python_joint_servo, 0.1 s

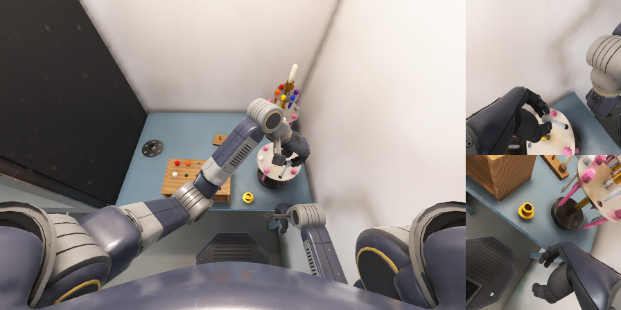R joints -4 -34 1 116 0 -69 4, 213 -191 63, -42 1 -91, 91 0 -42, 41, tips 15 19 124, 24 75 126, 7 74 125, -10 40 66, -22 39 60. L joints -35 40 -12 82 32 -90 -34, 376 -192 280, 0 -1 -100, -1 100 -1, 14, tips 15 -32 124, 23 -60 125, 6 -61 125, -10 -43 56, -22 -42 51. Torso joints 700. Base. Head 0 59. Camera 100 -1 786, 52 0 -86, 0 -100 0
right.servo_j([-0.072, -0.594, 0.019, 2.019, 0.003, -1.212, 0.062])
right.gripper.move(0.041)
right.move_thumb(0.015, 0.019, 0.124)
right.move_index(0.024, 0.075, 0.126)
right.move_middle(0.007, 0.074, 0.125)
right.move_ring(-0.010, 0.040, 0.066)
right.move_little(-0.022, 0.039, 0.060)
left.servo_j([-0.603, 0.693, -0.218, 1.431, 0.567, -1.578, -0.598])
left.gripper.move(0.014)
left.move_thumb(0.015, -0.032, 0.124)
left.move_index(0.023, -0.060, 0.125)
left.move_middle(0.006, -0.061, 0.125)
left.move_ring(-0.010, -0.043, 0.056)
left.move_little(-0.022, -0.042, 0.051)
torso.move(0.700)
base.move(0.000, 0.000, 0.000)
head.move(0.000, 1.028)

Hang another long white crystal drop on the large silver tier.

right.move_thumb(0.015, 0.018, 0.124)
right.move_ring(-0.010, 0.040, 0.065)
right.move_little(-0.021, 0.039, 0.059)
left.servo_j([-0.596, 0.653, -0.220, 1.452, 0.562, -1.542, -0.620])
left.gripper.move(0.000)
left.move_thumb(0.016, -0.042, 0.121)
left.move_index(0.022, -0.054, 0.124)
left.move_middle(0.006, -0.055, 0.123)
left.move_ring(-0.011, -0.043, 0.056)
left.move_little(-0.021, -0.042, 0.051)
